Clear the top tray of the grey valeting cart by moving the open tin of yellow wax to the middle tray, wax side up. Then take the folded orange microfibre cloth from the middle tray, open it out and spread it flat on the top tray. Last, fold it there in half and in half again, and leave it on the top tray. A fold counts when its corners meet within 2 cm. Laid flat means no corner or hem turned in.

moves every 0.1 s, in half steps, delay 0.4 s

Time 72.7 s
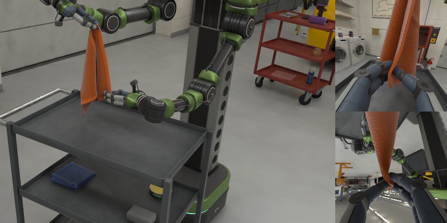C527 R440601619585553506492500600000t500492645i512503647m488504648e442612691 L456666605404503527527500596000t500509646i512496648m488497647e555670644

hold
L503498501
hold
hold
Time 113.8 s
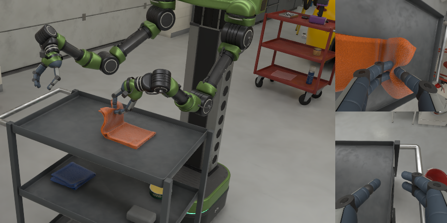C527 R383675637481579441405500531040t500471645i512528647m488528647e439672718 L468681602447584510424448540001t500513646i512496646m488494645e554687649

L540542482509500516500
L533536485506500513500
L521526493504500509500
L510512498
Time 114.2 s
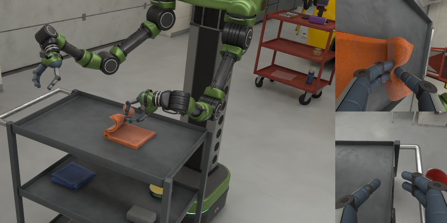C527 R383675637481579441405500531040t500471645i512528647m488528647e439672718 L479686596432571518436430533001t500513646i512496646m488494645e566693650

hold
hold
hold
L504498500
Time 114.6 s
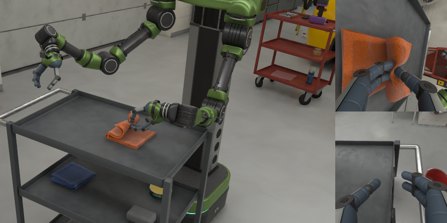C527 R383675637481579441405500531040t500471645i512528647m488528647e439672718 L484692594427565521442425530000t500513646i512496646m488494645e571696651

Lt500479489i500513493m500511494
L506498499t500499497i500493499m500493500
Lt500517500i500476501m500478502
L505498498t500523500i500471500m500473501
L505498498t500523501i500473500m500475501
